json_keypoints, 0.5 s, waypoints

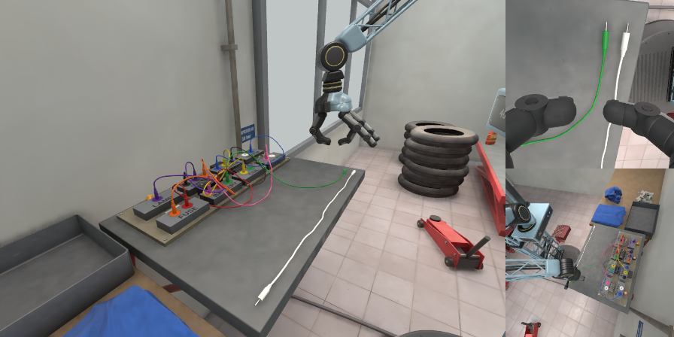R 487 -313 119, -12 0 -99, -98 17 11, 23, tips 0 -24 158, 30 124 157, 0 22 160, -30 124 157. Base. Camera 416 526 378, 39 -84 -39, -91 -40 -5
{"arm": {"points": [500.8, -313.4, 238.3, 508.0, -316.9, 116.6, 465.6, -309.7, 121.5], "thumb": [0.0, -24.2, 157.8], "index": [30.3, 124.3, 157.0], "middle": [0.0, 22.3, 160.3], "ring": [-30.3, 124.5, 156.7]}, "base": [0.0, 0.0, 0.000]}

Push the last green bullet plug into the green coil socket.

{"arm": {"points": [461.5, -347.1, 162.0, 466.7, -348.1, 40.2, 425.1, -339.8, 45.9], "thumb": [0.0, -24.7, 158.6], "index": [30.3, 124.4, 156.9], "middle": [0.0, 22.2, 160.4], "ring": [-30.3, 124.2, 157.0]}}
